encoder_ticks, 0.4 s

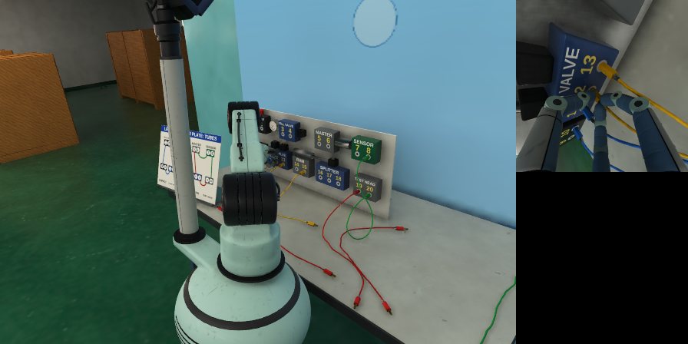R joints -53 68 56 112 -35 108, 568 565 110, 71 12 -69, -70 12 -70, 8, tips 0 -19 147, 7 2 142, -9 2 143. Torso joints 318. Base. Camera -413 -542 738, 57 71 -41, 76 -65 -7
1445,2816,2689,3325,1647,3273,8,0,-19,147,7,2,142,-9,2,143,318,0,0,2048

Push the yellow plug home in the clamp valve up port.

1436,2782,2740,3306,1646,3303,30,0,-21,147,19,12,148,-19,12,147,318,0,0,2048
